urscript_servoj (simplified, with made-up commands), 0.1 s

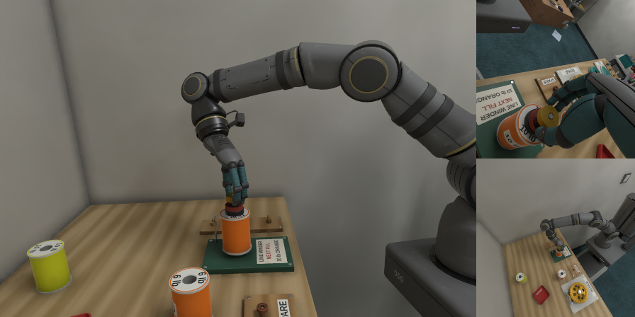R joints 20 40 -11 62 33 106 -134, 469 -126 134, 0 0 -100, -26 96 0, 33, tips 13 17 104, 20 62 105, 5 62 105. Torso joints 507. Base. Camera 520 452 366, -11 -96 -27, -99 13 -6
servoj([0.3525, 0.6975, -0.1954, 1.0746, 0.5824, 1.8484, -2.3442])
rq_move(152)
set_thumb([0.013, 0.017, 0.104])
set_index([0.020, 0.062, 0.105])
set_middle([0.005, 0.062, 0.105])
set_torso([0.507])
set_base([0.000, 0.000, 0.0000])

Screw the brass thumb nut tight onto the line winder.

servoj([0.3526, 0.6907, -0.1976, 1.0868, 0.5883, 1.8376, -2.3338])
rq_move(180)
set_thumb([0.013, 0.021, 0.104])
set_index([0.020, 0.057, 0.105])
set_middle([0.005, 0.057, 0.105])
